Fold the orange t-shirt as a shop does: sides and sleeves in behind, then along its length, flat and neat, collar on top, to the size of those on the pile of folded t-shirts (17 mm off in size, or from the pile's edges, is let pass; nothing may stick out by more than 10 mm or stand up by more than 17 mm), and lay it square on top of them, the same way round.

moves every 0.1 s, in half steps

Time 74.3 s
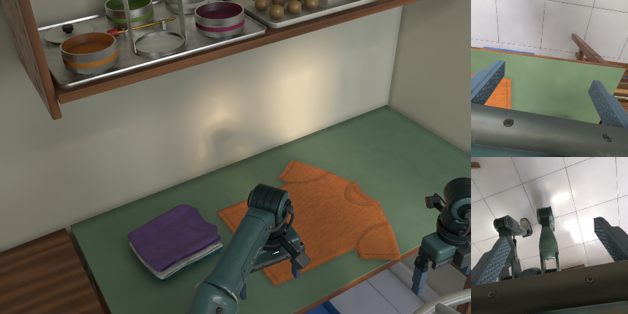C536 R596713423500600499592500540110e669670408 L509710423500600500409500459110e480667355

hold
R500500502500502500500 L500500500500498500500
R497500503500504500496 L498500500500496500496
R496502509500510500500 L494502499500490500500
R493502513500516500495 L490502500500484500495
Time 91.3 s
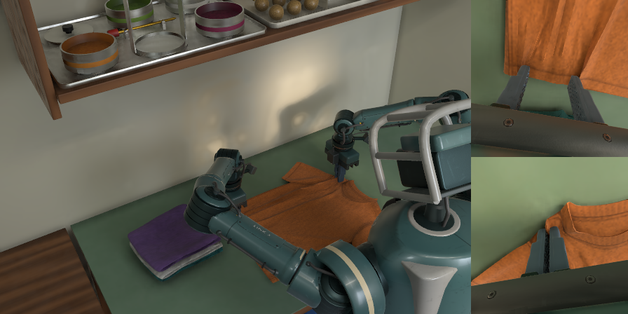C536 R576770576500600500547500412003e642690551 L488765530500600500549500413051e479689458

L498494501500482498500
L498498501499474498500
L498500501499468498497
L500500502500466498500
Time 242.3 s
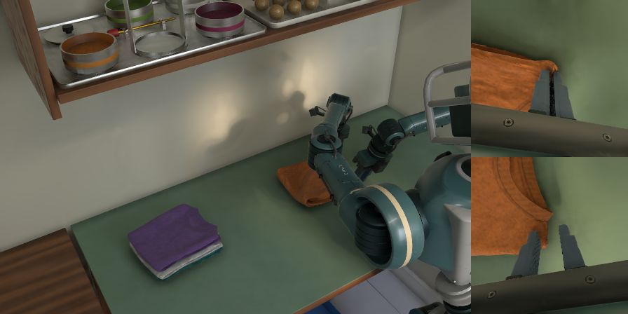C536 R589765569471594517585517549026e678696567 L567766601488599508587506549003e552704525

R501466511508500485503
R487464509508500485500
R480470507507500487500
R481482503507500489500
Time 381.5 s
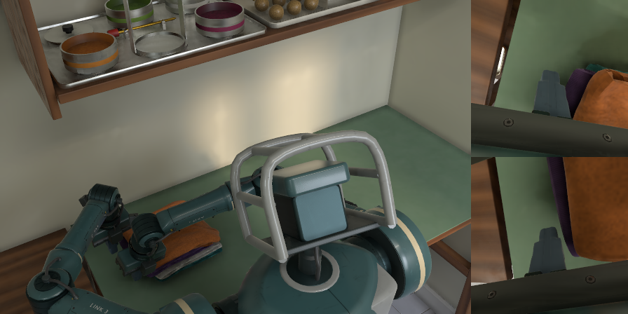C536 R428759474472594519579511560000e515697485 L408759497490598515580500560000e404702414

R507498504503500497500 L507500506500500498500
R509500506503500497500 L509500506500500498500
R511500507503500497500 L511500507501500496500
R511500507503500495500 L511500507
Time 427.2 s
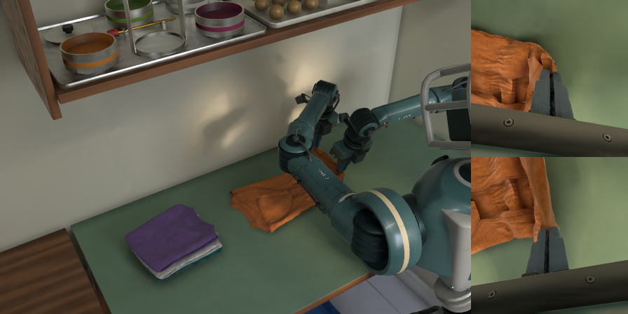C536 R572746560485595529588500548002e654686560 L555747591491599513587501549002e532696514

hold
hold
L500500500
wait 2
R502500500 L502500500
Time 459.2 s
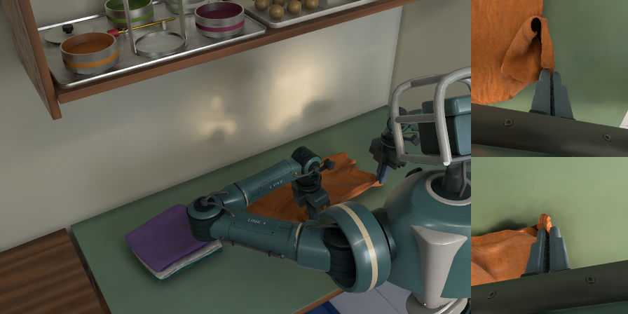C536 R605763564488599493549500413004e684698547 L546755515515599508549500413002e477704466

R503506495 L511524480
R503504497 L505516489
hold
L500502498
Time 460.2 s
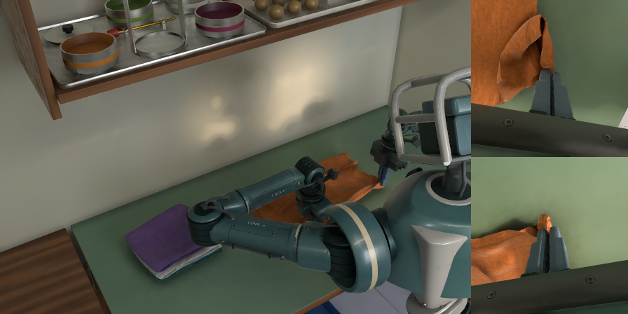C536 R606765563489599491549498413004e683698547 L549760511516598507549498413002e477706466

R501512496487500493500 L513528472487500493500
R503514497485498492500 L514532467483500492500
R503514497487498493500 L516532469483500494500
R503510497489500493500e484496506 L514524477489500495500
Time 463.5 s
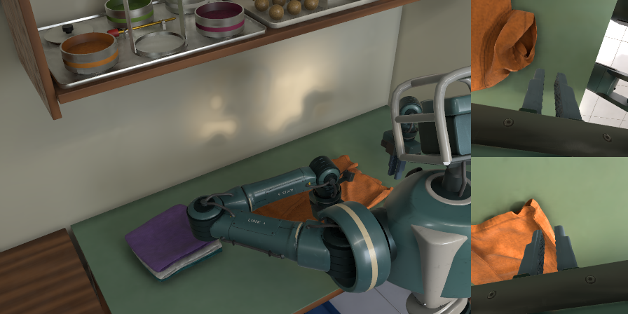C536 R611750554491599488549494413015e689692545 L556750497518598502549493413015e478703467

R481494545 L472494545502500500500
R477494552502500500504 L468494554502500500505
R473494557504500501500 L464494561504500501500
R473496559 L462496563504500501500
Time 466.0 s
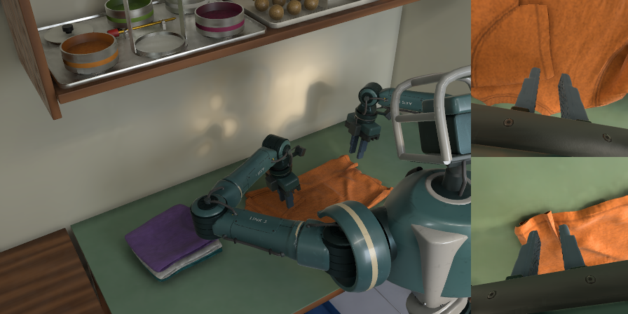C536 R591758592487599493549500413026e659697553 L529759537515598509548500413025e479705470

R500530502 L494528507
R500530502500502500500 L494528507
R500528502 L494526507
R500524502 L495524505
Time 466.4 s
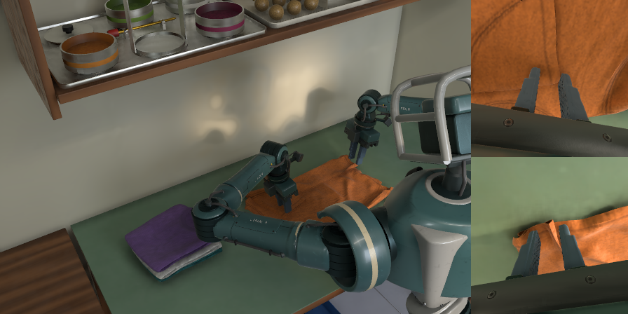C536 R591765593487599493548500412026e659700553 L528764539515598508548500413025e480708470

R500518502 L497518503
R500512502 L498510501
hold
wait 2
R500504500 L500504502
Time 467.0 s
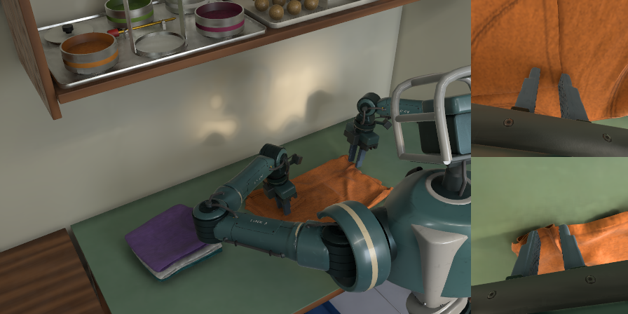C536 R591767593487599493548500412026e658701553 L527766539515598509548500413025e480709470

R498512500 L501512502500498500500
R499518498 L504518501
R499518498 L504518501
R498514500500500500497 L502514500500500500497
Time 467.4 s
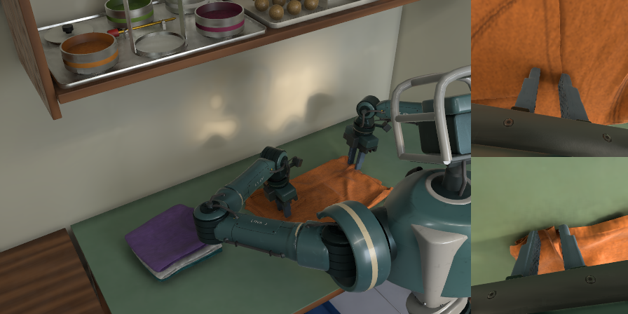C536 R591770593487599494548500412026e658702553 L528769539515598509549500413025e480710471

R498510500500500500509 L502510500500500500496
R500510498500500498496 L502508500500500500496
R501508494 L503506497
R501506494498500500490 L503506495498500500494
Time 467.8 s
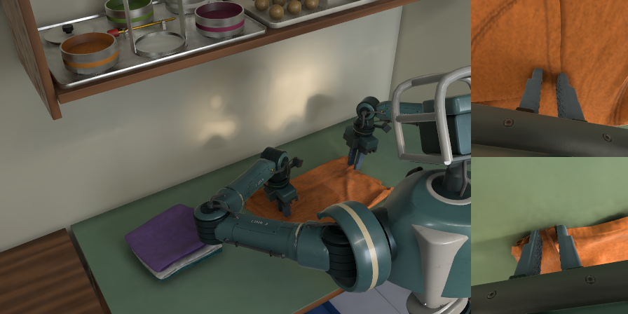C536 R591770593487599495548502412020e658702553 L528769539515598509549501413019e480710471

R504506491 L504506493
R504508491496500499494 L504504493498500500496
R504506491 L504504493
R504506491498498500497 L502506492498500500497
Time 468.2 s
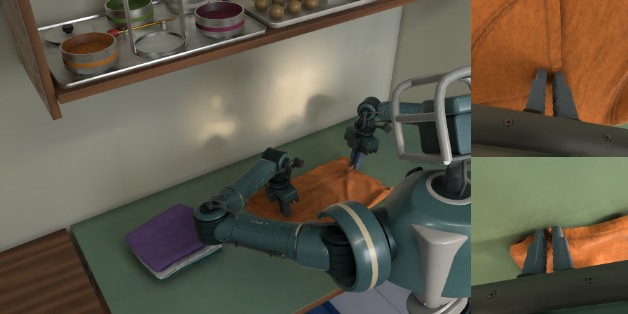C536 R591770592487599494548501412009e659702553 L528769538515598509549500413010e480710470

R504506491 L504506493
L504504493500502500495
R501506494
L501506496498500500500
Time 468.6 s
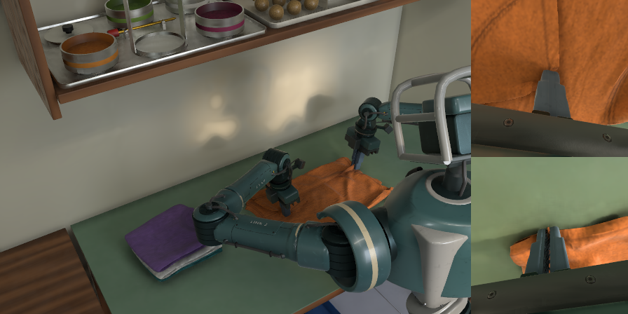C536 R592770591487599495549502413004e660702553 L529769537515598509549501413000e480710470

hold
hold
hold
L500504498
hold
hold
hold
hold
L500506498
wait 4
R501508496 L501504496
hold
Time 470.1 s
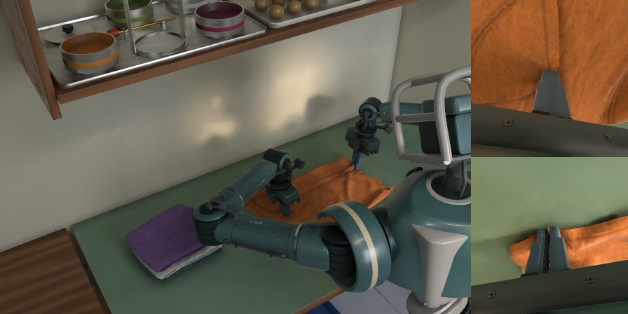C536 R592770591487599495549502413004e660702553 L529769537515598509549500413000e480710470

R501506496
hold
L500506498
hold
hold
L499504498
hold
L500506498
hold
hold
L500504498
hold
hold
hold
hold
L500506498
hold
hold
L499504498
hold
L500506498
hold
L500504498
hold
hold
hold
L500506498
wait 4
L499504498
hold
L500506498
hold
hold
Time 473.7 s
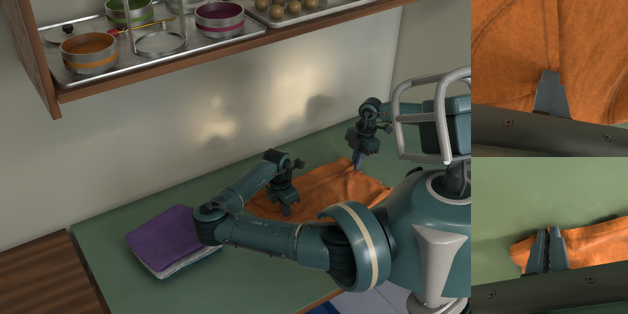C536 R592770591487599494549502413004e660702553 L529769537515598509549500413000e480710470

R503504497 L500502498
R503502497 L499498498
R503498497499500498500 L499492498
R502492499 L500484498
R502488499498500500500 L503478497
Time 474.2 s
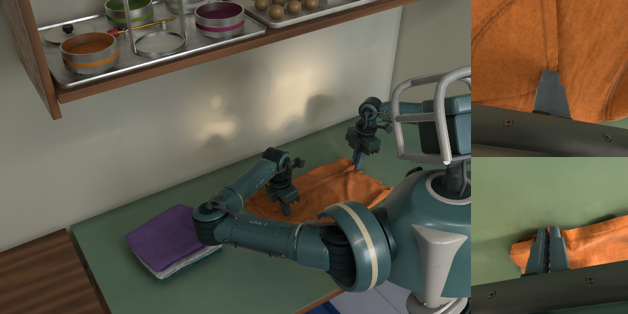C536 R592769590488599494549501413004e661702553 L529768537515598508549500413000e480710470

R504488499498500500500 L503478495
R508488500 L504480493
R508490502498500500500 L506482493
R506492501 L505486495
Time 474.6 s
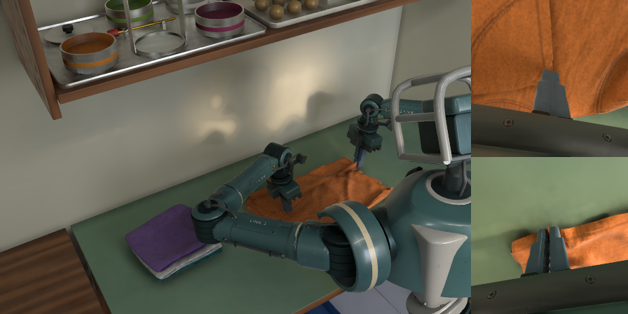C536 R594767590488599493548499413004e661701553 L530763536515598508549500413000e479708469

R504496501 L503492497
hold
L500500498
hold
hold
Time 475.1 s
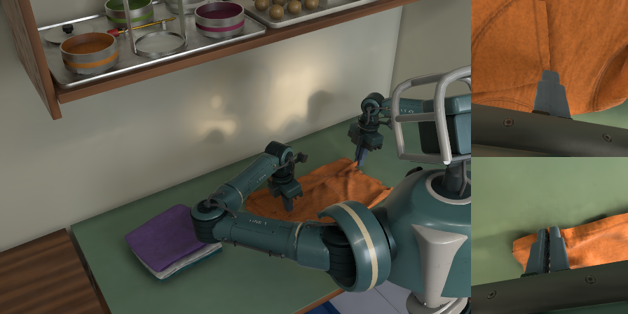C536 R594766591488599492548499413004e662700553 L530762535515598508549500413000e479707469

L500500502500500500516
L499500506500500500521
L495502511
L492502515500502500519
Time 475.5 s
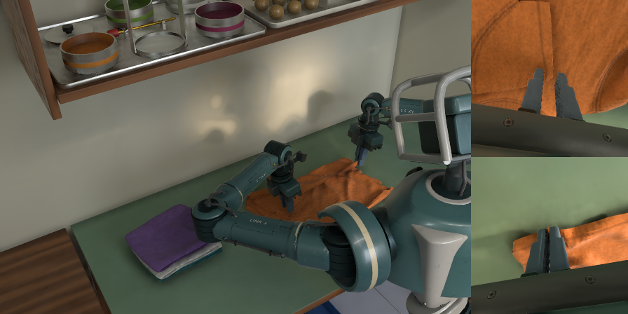C536 R594766591488599492548499413004e662700553 L530762537515598508549500413021e479708470

L492504517
L492506515500500500507
L493510513
L493512511
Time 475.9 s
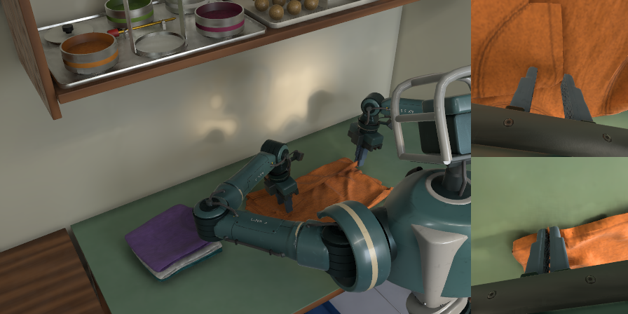C536 R594766591488599492548499413004e662700553 L528764539515598508548500413032e480708471

L496516509
L497516505
L497514503
L498508501
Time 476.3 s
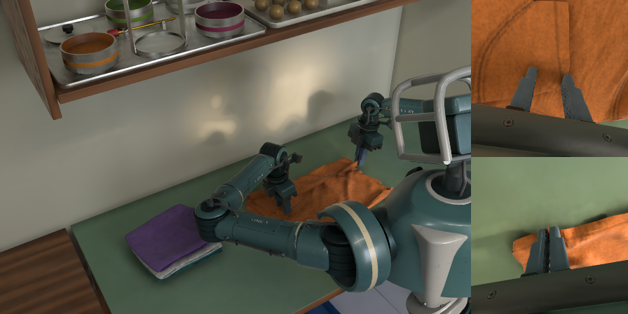C536 R594766591488599492548499413004e662700553 L527767540515598508548500413032e481709472

L500504500
L500502500
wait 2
L500502500
L502508500
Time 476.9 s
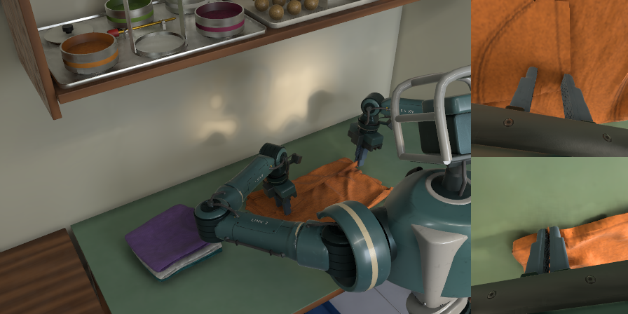C536 R594766591488599492548499413004e662700553 L527767540515598508549500413032e481710472

L504516501
L504518501
L502514500
R500500500 L502512500
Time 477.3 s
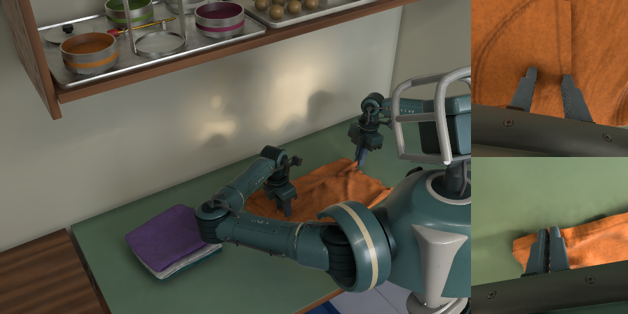C536 R594766591488599493549499413004e662700553 L527769541515599508549500413032e481711472

L502510500
L502508500
L502506500500500500492
L502506499
L502506499500502500490
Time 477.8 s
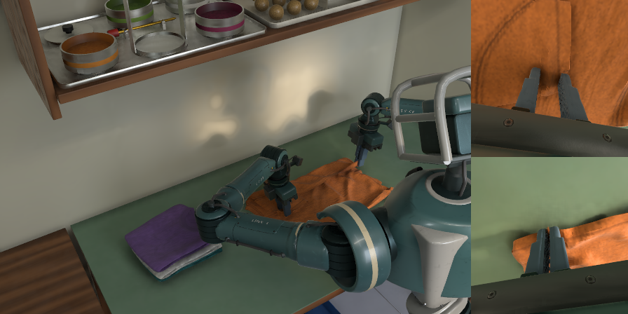C536 R594766591488599492548499413004e662700553 L528769541515599508549500413022e481711472

L501506496
L501506496500500500492
L501506496
L501506496500500500495
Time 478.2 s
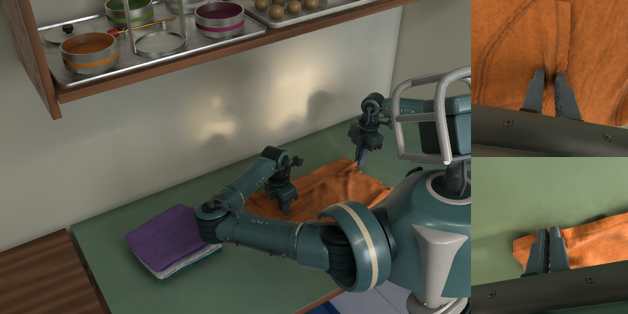C536 R594766591488599492548499413004e662700553 L528769540515599509548500413011e481711472

L501506496
L501506496498500500497
L503506495
L501506494500500500495
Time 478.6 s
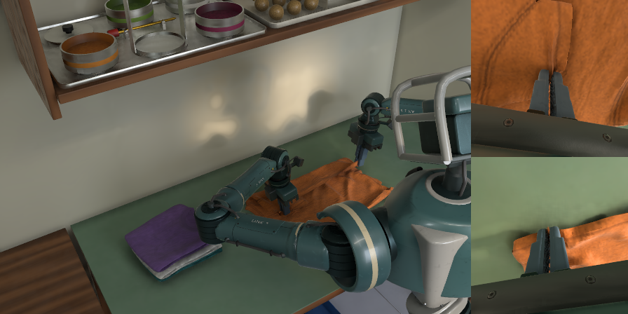C536 R594766591488599492548499413004e662700553 L528769540515599508548500413002e481711471

L501508496
hold
L501506496498500500500
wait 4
L500504498
R500498500 L500502498
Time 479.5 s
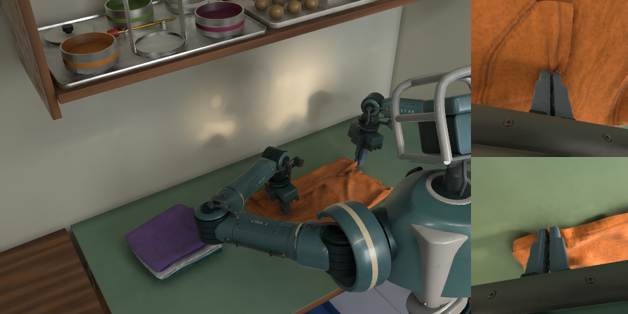C536 R594766591488599492548499413004e662700553 L528769539515598509548500413002e481711471

R501498502 L502498499
R503496503 L502492499
R505498505 L506488501
R505498505 L507486504
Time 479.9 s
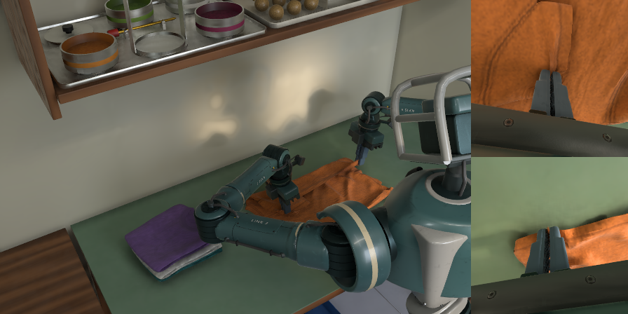C536 R595765591488599493549499413004e662700553 L529767539515599508548500413002e481710472

R505500503 L511488507
R505500503 L513490505
R505502503 L517494506
R505504503 L515498506
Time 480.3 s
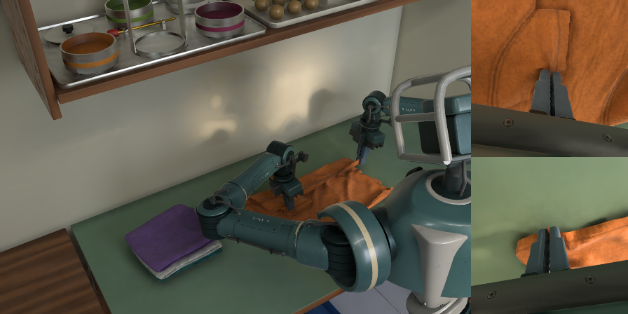C536 R596765592488599492549499413004e662700553 L532766541515599508548500412002e482710474

R505506503 L514504503
R503506503502500500500 L512506501
R501504502 L508508500
R501502502 L506506501
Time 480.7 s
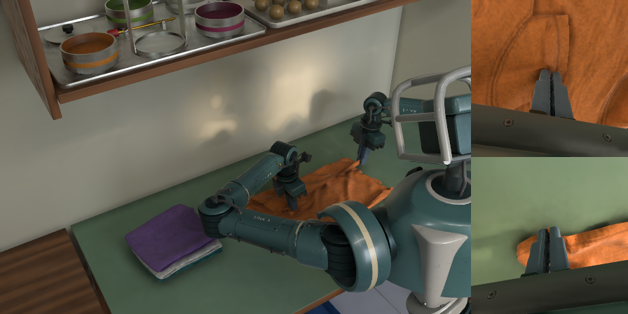C536 R596766593488599493549500413004e663701553 L534767541515599508548500413002e483710475

hold
hold
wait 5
R500498500 L498496500
R500494502502500500500 L498492501498500500500
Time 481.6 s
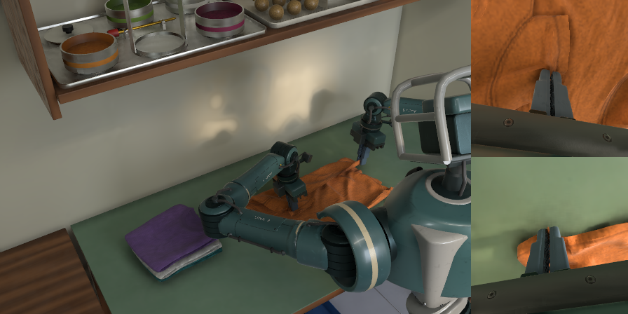C536 R597766593488599493549500413004e663701553 L534767541515599508548500413002e483710475

R498486508506500501500 L497482505
R497480512508500502500 L496474509
R494474517509500504500 L493466513
R490472522511500505500 L492460517
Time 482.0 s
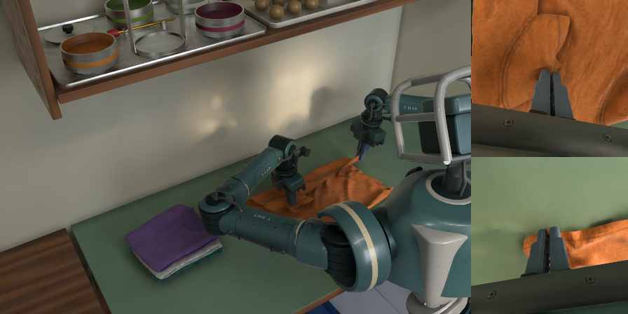C536 R596762595486599498548505413004e664699553 L533762543515599507548499413002e484708476

R488476530513500505500 L488458522499500498500
R485482535515500506500 L485456527
R482486541515500506500 L481456534498500500500
R482488547517500506500 L478458540
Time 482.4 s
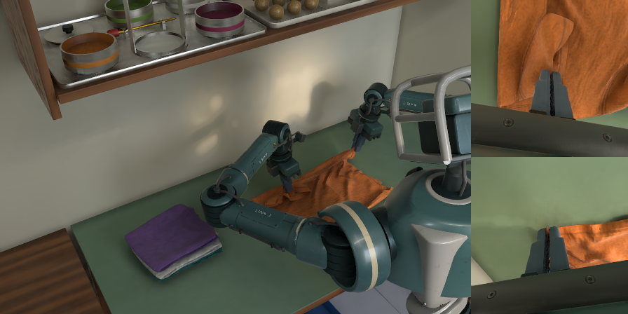C536 R592758602482598508548516414004e662697553 L530753549517598506548498413002e485704480

R482494549517500506500 L477464544498500500500
R480500547517500506500 L474470547
R481506545517500508500 L473482549
R483512545517500508500 L473492549500500500500
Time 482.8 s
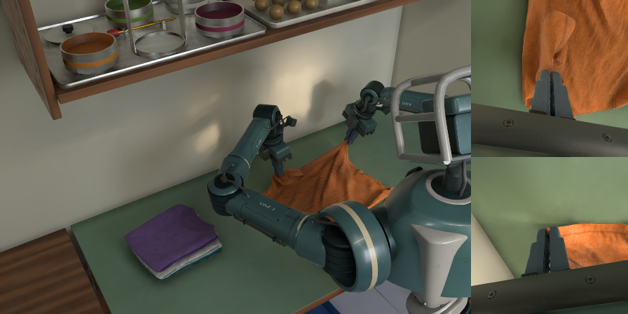C536 R588758612477595520547529417004e658699553 L524746558517598505548496413002e490701485

R485520546517500506500 L475498551
R485524544515500506500 L475500551498498500500
R486522538515500506500 L476500548
R490518533513502505500 L477500544
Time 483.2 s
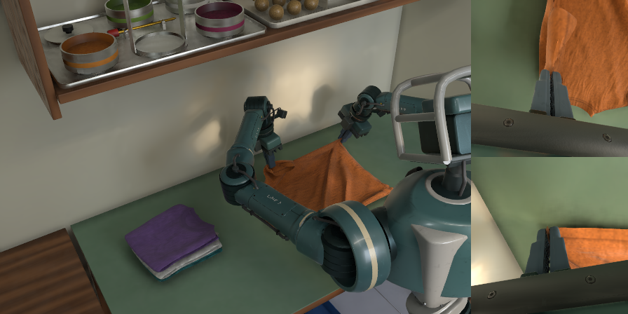C536 R585762621472591530545540420004e654702553 L519746568518598504549494413002e497699493

R492518525511502505500 L481500536
R495514521509500504500 L485500529500500500500
R497510514508500502500 L489500518
R496506507 L493500511
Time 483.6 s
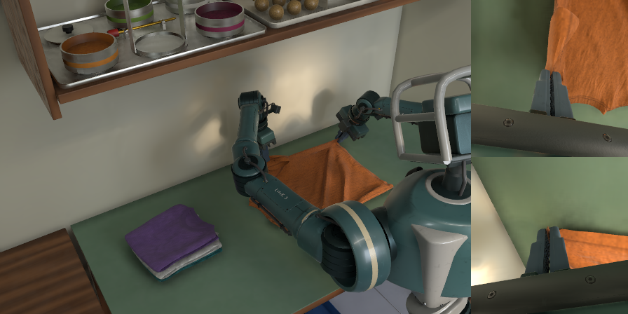C536 R583765625470588536544546423004e652705553 L515746574518598503549494413002e504698498

L497500505
R500500502
hold
hold
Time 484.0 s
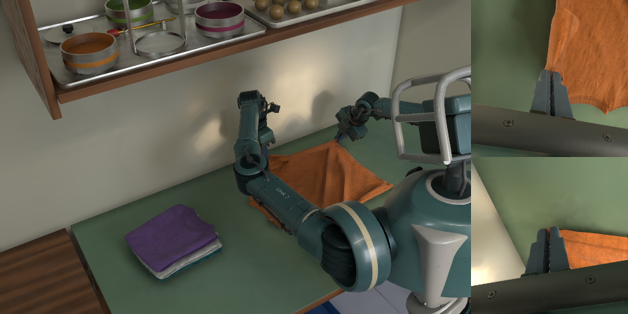C536 R583766626470588537544547423004e651705553 L515746575518598504549494413002e505698498

hold
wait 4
R502498499 L500498498
R502496499498500500500 L503496495
R505490495496500499500 L509494490
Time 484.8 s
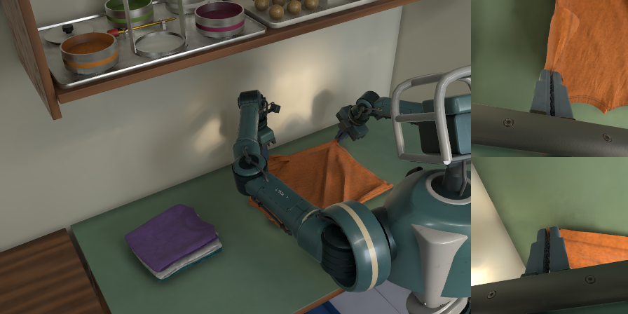C536 R583765625470589536544546423004e652705553 L516746574518598504549494413002e504698498

R506486493494500499500 L514492487
R511480490492500498500 L517490480
R512478484491500496500 L521490474
R515478479489500495500 L522492468502500500500
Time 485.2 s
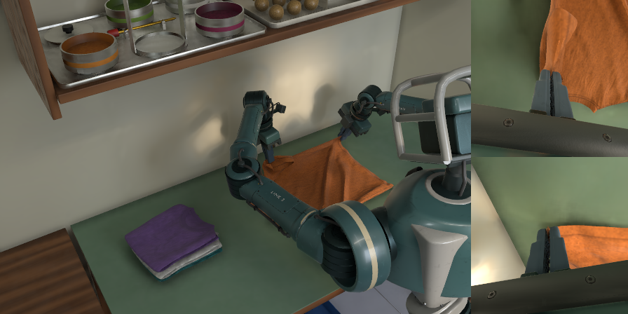C536 R586761623472591530545540420004e653702553 L520744570518598504549495413002e500698495

R518478476487500495500 L527496466
R522480470485500494500 L528504464
R521482466485498494500 L530512464500500500500
R523486465485500494500 L528520464
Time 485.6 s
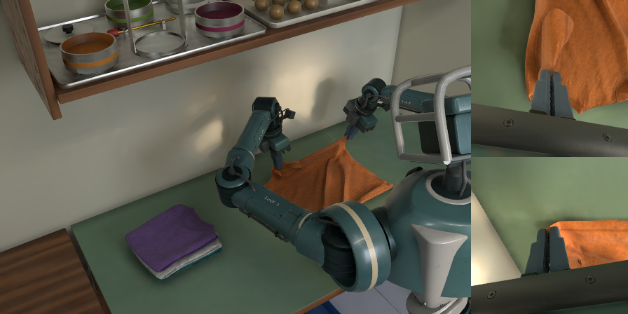C536 R590757616476595521547530417004e657699553 L526745563517598505549496413002e494699490

R521492464485500494500 L528526464502500500500
R523498465485500494500 L525530465
R523506465485498494500 L524530469
R523512465485500494500 L521532472502500500500
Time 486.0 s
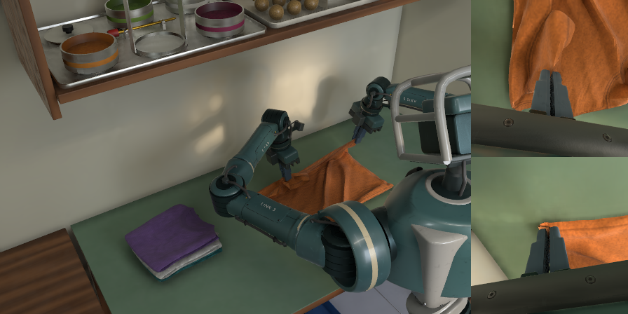C536 R595757609480597510548519414004e661698553 L531751556517598506549497413002e490703486

R521518464485500494500 L519536472
R518520467485500494500 L518538476
R517524473485500494500 L515540479500500502500
R514524479487500495500 L512538484501500502500
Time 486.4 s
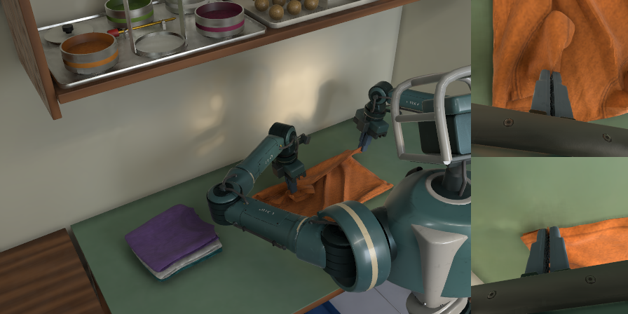C536 R599761603484599500548508413004e663699553 L535759551516599507549499413002e488707483

R511524482489498495500 L509532490
R507522487491498496500 L506526493
R504518491492500498500 L505522495
R504512493494500499500 L503516497
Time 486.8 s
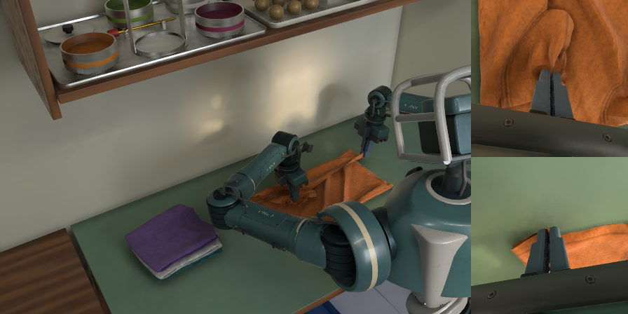C536 R601765600487599494549501413004e662702553 L536765549515599508549499413002e488710482

R503508497 L502508499
L500504500
R500502500 L500502500
hold
hold
